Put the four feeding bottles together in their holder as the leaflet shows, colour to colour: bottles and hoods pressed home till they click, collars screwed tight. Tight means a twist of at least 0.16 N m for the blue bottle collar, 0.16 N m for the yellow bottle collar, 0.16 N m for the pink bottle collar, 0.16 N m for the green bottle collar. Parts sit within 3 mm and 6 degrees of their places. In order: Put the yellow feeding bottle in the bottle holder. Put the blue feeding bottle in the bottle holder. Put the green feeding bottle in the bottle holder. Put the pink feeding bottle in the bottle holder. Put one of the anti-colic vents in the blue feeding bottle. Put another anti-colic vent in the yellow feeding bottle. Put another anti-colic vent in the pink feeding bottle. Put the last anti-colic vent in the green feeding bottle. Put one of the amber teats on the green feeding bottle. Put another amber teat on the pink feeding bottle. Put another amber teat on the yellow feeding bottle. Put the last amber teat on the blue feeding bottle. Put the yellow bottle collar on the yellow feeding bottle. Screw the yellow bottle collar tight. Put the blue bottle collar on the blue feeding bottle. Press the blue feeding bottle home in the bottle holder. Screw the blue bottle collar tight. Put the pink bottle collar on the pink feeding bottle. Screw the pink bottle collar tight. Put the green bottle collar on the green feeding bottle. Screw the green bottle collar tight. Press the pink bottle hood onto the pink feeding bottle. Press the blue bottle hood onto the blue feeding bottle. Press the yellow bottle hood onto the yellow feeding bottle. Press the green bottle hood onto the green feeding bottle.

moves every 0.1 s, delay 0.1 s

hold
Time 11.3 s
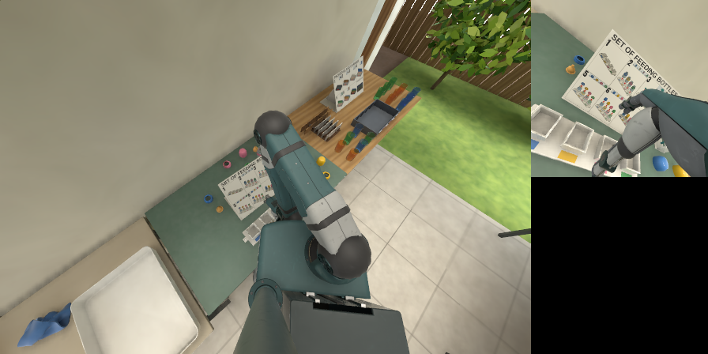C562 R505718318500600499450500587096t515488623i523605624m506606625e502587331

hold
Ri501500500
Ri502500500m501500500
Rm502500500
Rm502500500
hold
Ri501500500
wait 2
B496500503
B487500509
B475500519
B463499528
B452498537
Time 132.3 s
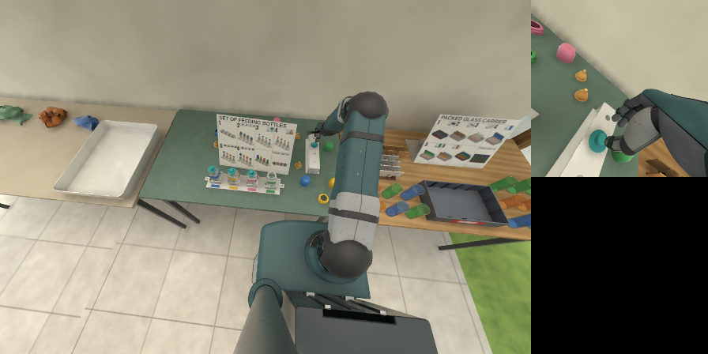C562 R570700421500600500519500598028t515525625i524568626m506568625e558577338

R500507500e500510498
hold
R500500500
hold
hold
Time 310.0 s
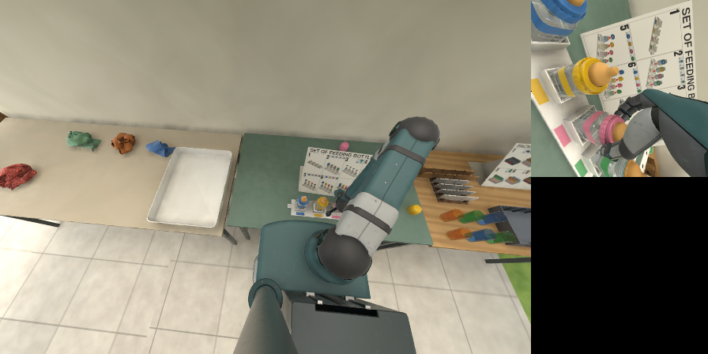C562 R600726331548587486496518598052t515513625i524580625m506579626e591587326

R507499501506543526500t501502500i500498500m500498499
R507499499509549526500
R506500497512552523500
R505500495515552520500
R503501494519552516500
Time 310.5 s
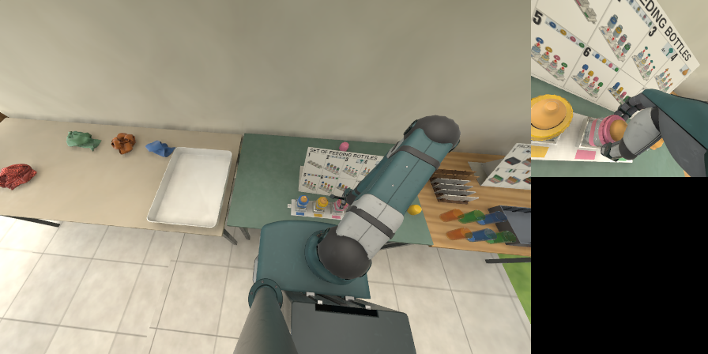C562 R600726331493598484559517579052t515513625i524580626m506580625e595581321

R502502492523551514500
R500503491526546511500
R499503491526539507500m500497500
R498502494517523504500t500501500i499500500m500499500
R499501497505506501500t500499500i500501500m500501500
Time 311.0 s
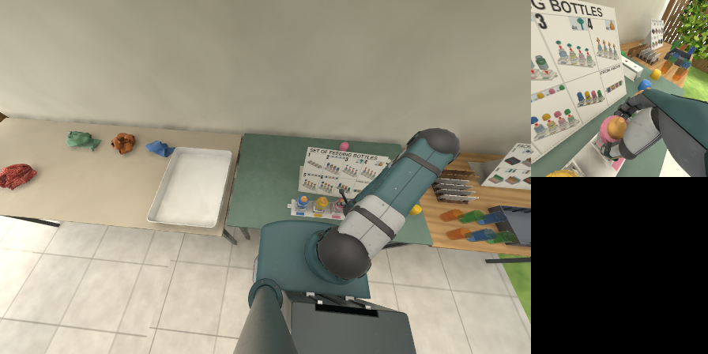C562 R601726331478589540597518515052t515513625i524579626m507581626e601591319

R500500501490486497500t500496500i500503500m500502500
R500498504478470494500
R500496507474458491500t500498500
R499497507475451488500
R497498506478448485500i500501500
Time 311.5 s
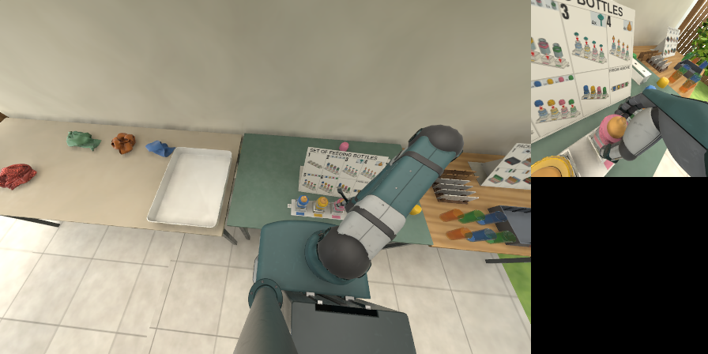C562 R601726331476596514590517540058t515510625i524583626m507584626e599585319

R496499505482448482500
R494500504486448479500i500501500m499500500
R492501502489449476500
R492501500493454474500
R493501499496462475500t500504500i500495500m500495500
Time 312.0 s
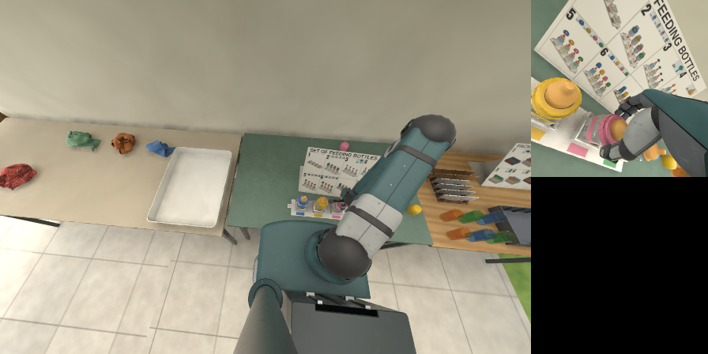C562 R600726331519595477527517595058t515510625i524584626m506584626e593582323

R496501499498477483500
R499502500t500504500i500495500m500494500
R500501500500499499500t500504500i500501500m500494500
Rt500500499i500499500m500499500
Rt500503499i500498499m500499499
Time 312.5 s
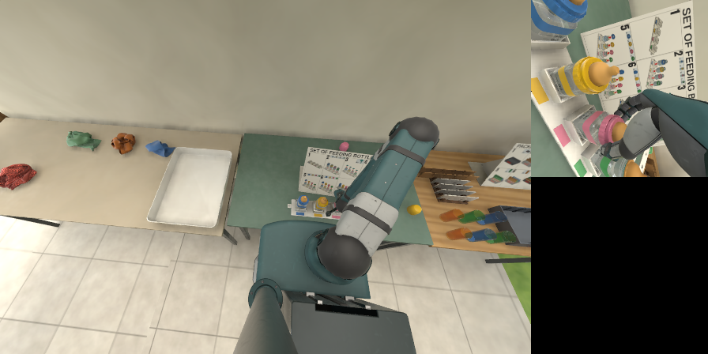C562 R600726332549586487495518598051t515513625i524581626m506578626e591588327

R500501499500502501500
R501501500501509507500t500504500i500498500m500497499
R503500501503519513500
R505499501505529518500t502503500
R506499500508537521500
R506499499510540520500t503503500
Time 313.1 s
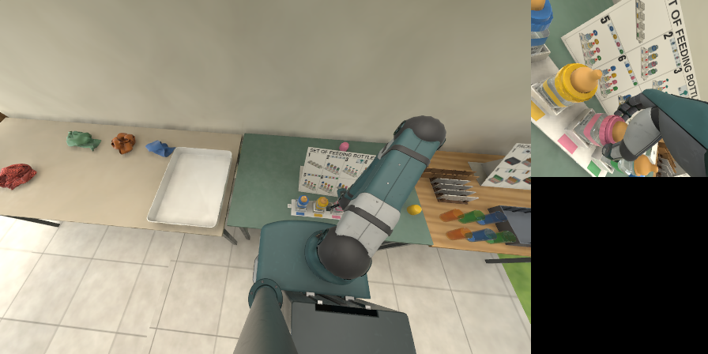C562 R600726332529594481517515597051t513513624i524579625m506579625e592584325

R505500498511539518500
R504500497511532513500
R503500497510523508500
R502500498506513504500
hold
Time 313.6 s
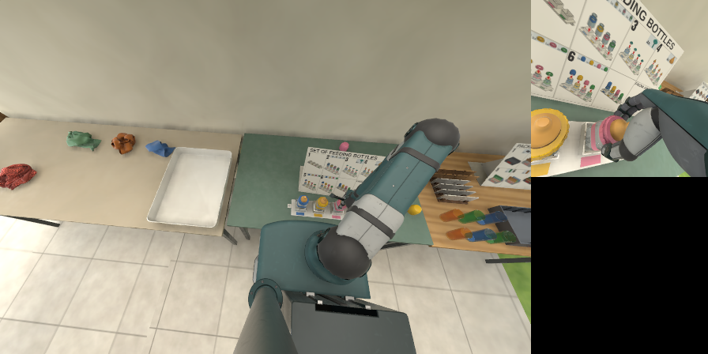C562 R600726332492599493567511573051t514513624i524579625m507580625e596584321

hold
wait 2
R501500498
R502500498
hold
hold
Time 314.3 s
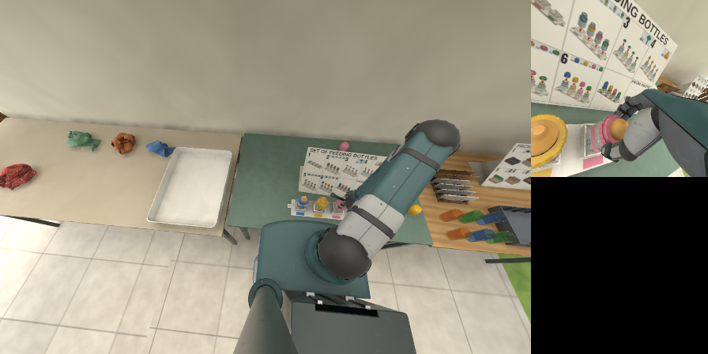C562 R601726331491599495570510571051t515513624i524579626m507579625e597584320

R501500499500500500500
hold
R500501499501502501500t502508500i499497500m500495499
R500501499502505502500t502512499i499494500m499493499
R501501498504509503500t502513499
R502502497507515505500i499494499m499492499
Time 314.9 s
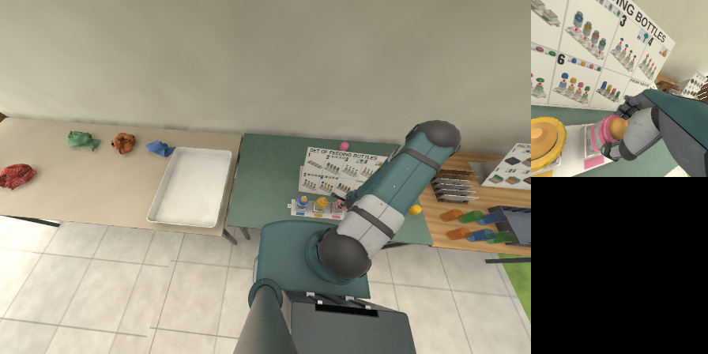C562 R601726331489599497573510567050t515513624i524579626m506579625e597584320

R502502496509520507500t503513499
R502502495512524508500
R501502495512522507500
R501502496510517505500
R501502496506511503500
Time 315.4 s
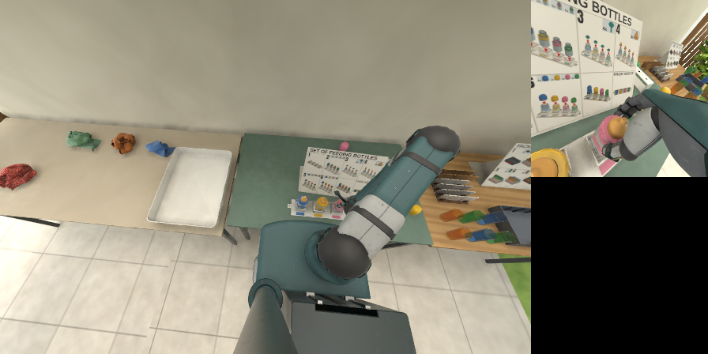C562 R601726331481596521591510540050t513513624i524578625m506579626e600587319

hold
R501502498501502501500t506513498m500492498
hold
hold
R501501499498498499500
